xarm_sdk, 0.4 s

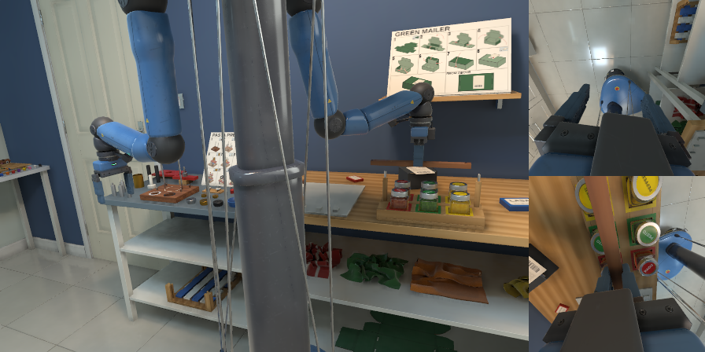R 28 -594 976, 1 0 -100, -71 71 0, 21. L 345 375 946, 0 0 -100, 52 -86 0, 94. Base. Camera -925 283 1284, 91 -31 -26, -34 -94 -7
right.set_servo_cartesian([28.1, -593.6, 976.4, -179.8, 0.4, -134.8])
right.set_gripper_position(192)
left.set_servo_cartesian([344.9, 374.8, 945.8, 179.9, 0.0, 31.0])
left.set_gripper_position(850)
base.move(0.0, 0.0, 0.0)

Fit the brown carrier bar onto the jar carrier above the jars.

right.set_servo_cartesian([-13.7, -601.0, 970.5, -179.9, 0.1, -134.9])
right.set_gripper_position(138)
left.set_servo_cartesian([345.2, 375.2, 945.5, 179.9, 0.0, 31.0])
base.move(0.2, 0.0, 0.0)
